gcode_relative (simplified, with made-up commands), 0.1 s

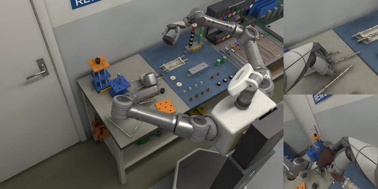R 679 -21 295, -37 64 -68, 87 49 0, 36, tips 13 19 135, 25 73 136, 7 71 136, -11 78 132. L 654 126 0, 0 -29 -96, -100 -1 0, 0, tips 18 -42 119, 21 -60 120, 7 -47 76, -11 -43 68. Base. Camera -315 826 1362, 52 -34 -78, -54 -84 1

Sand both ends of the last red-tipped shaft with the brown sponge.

T1 G91 G1 X0.0 Y0.0 Z0.0 A0.0 B0.0 C0.0 S21.4
T2 G91 G1 X-3.8 Y2.4 Z8.4 A0.3 B0.1 C-1.0 S10.7
T2 M100 (thumb) -0.1 1.5 0.6
T2 M100 (index) -0.2 -1.5 0.7
